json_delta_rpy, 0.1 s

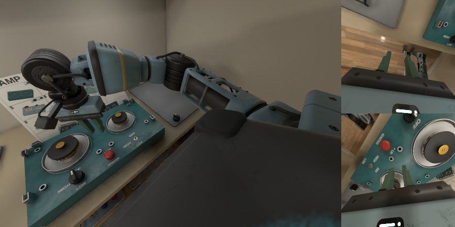R 497 -47 153, -1 1 -100, 59 80 0, 23. L 367 329 220, 0 0 -100, -2 -100 0, 38. Base. Head -46 46. Camera 152 -57 471, 48 -50 -72, -72 -70 0

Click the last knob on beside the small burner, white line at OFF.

{"base": {"forward": 5.0, "left": 15.4, "turn_left": -3.3}}
